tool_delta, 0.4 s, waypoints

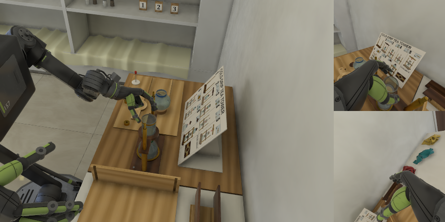R -154 393 246, 73 29 63, 54 33 -78, 96, tips 15 -12 123, 21 106 124, 4 106 125, -13 107 122, -28 104 102. L -33 667 703, 55 71 -44, -62 -1 -79, 72, tips 15 -3 124, 24 -90 126, 7 -90 125, -10 -40 62, -22 -40 57. Base. Camera 1699, 5 68 73, 100 -7 0

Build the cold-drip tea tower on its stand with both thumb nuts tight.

R500500500500500500500r500500500 L515509459500500500501t500500500i500500500m500500500r500500503l501501502 B500500500
